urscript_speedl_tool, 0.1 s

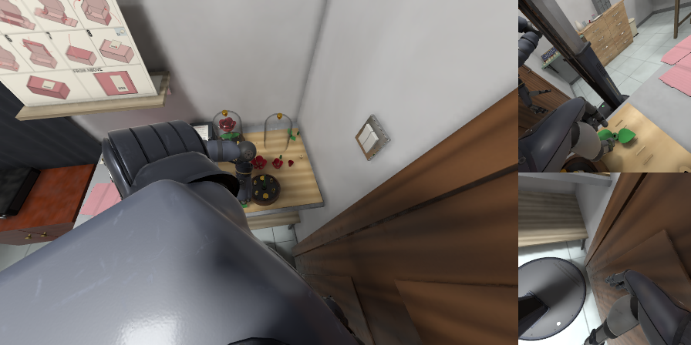R 183 729 -128, -34 90 -27, 60 43 68, 96, tips 15 -12 123, 21 106 124, 4 106 125, -13 107 122, -28 104 102. L -91 677 260, -10 99 1, 9 0 100, 11, tips 15 -28 124, 15 -65 125, 7 -43 74, -10 -40 66, -21 -39 59. Base. Head 51 60. Camera 1537, 0 87 50, 100 0 0

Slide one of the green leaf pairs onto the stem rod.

speedl(in_tool([0.000, 0.000, 0.000, 0.00, 0.00, 0.00]), a=5) # right
rq_move(0) # right
set_thumb([0.000, 0.000, 0.000]) # right
set_index([0.000, 0.000, 0.000]) # right
set_middle([0.000, 0.000, 0.000]) # right
set_ring([0.000, 0.000, 0.000]) # right
set_little([0.000, 0.000, 0.000]) # right
speedl(in_tool([-0.005, 0.000, 0.051, 0.00, 0.00, 0.00]), a=5) # left
rq_move(227) # left
set_thumb([0.000, 0.000, 0.000]) # left
set_index([0.000, 0.000, 0.000]) # left
set_middle([0.000, 0.000, 0.000]) # left
set_ring([0.000, 0.000, 0.000]) # left
set_little([0.000, 0.000, 0.000]) # left
set_base([0.000, 0.000, 0.00])
set_head([0.00, 0.00])
